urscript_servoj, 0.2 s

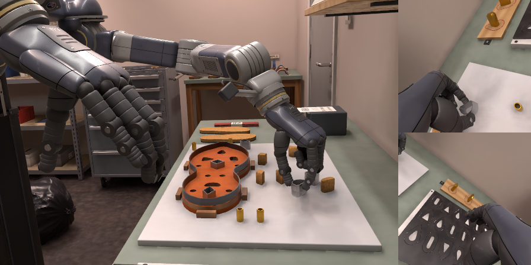R joints 85 69 -48 103 71 -97 2, 418 -443 214, 0 0 -100, 100 0 0, 96, tips 15 -12 123, 21 106 124, 4 106 125, -13 107 122, -28 104 102. L joints -3 80 -83 52 60 -56 30, 626 -114 68, 0 0 -100, -87 50 0, 8, tips 15 -29 124, 15 -61 125, 7 -43 71, -10 -40 63, -21 -39 57. Torso joints 572. Base. Camera 593 -780 331, -20 95 -24, 98 20 -6
servoj([1.4830, 1.2044, -0.8365, 1.7917, 1.2458, -1.6860, 0.0349]) # right
rq_move(0) # right
set_thumb([0.015, -0.012, 0.123]) # right
set_index([0.021, 0.106, 0.124]) # right
set_middle([0.004, 0.106, 0.125]) # right
set_ring([-0.013, 0.107, 0.122]) # right
set_little([-0.028, 0.104, 0.102]) # right
servoj([-0.0525, 1.3891, -1.4440, 0.9151, 1.0410, -0.9786, 0.5296]) # left
rq_move(234) # left
set_thumb([0.015, -0.029, 0.124]) # left
set_index([0.015, -0.061, 0.125]) # left
set_middle([0.007, -0.043, 0.071]) # left
set_ring([-0.010, -0.040, 0.063]) # left
set_little([-0.021, -0.039, 0.057]) # left
set_torso([0.572])
set_base([0.000, 0.000, 0.0000])

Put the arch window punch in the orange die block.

servoj([1.4828, 1.2047, -0.8366, 1.7937, 1.2454, -1.6864, 0.0367]) # right
servoj([0.0738, 1.3886, -1.4465, 1.0985, 1.1398, -0.9815, 0.3589]) # left
rq_move(255) # left
set_thumb([0.016, -0.036, 0.123]) # left
set_index([0.016, -0.055, 0.124]) # left
set_middle([0.007, -0.043, 0.069]) # left
set_ring([-0.010, -0.040, 0.061]) # left
set_little([-0.020, -0.040, 0.055]) # left
set_base([0.000, 0.000, 0.0001])
